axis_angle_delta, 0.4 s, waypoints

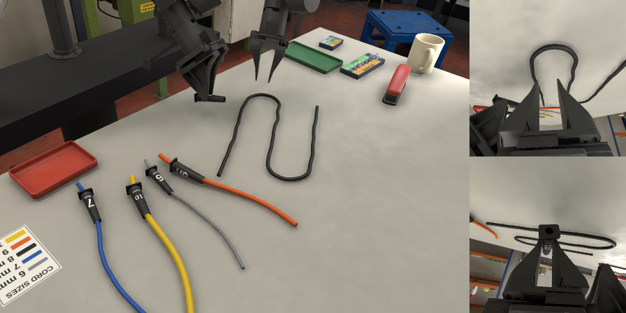R 438 41 54, 68 3 -73, -19 97 -14, 16. L 494 188 62, 19 -47 -86, 89 45 -5, 27. Camera 914 -521 497, -43 63 -64, 79 61 6

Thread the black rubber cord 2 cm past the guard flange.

right position: 0.7 -2.2 0.4; rotation: -0.43 -0.44 0.79 15.6; gripper: 0.6
left position: 2.0 -7.6 0.2; rotation: 0.14 -0.39 -0.91 2.0
